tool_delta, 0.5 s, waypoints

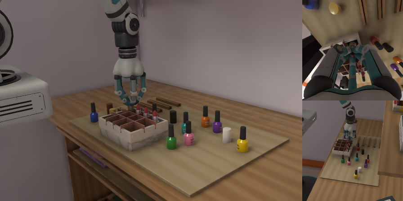R -83 306 986, -1 100 0, 82 0 -58, 8, tips 0 -12 146, 12 -4 145, 7 10 146, -7 10 146, -12 -4 146. Base. Camera 1270, -1 30 95, 100 5 0

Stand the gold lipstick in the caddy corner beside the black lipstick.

R500500510500500500492t500507496i493503496m496494496r504493495l506502497 B500500500
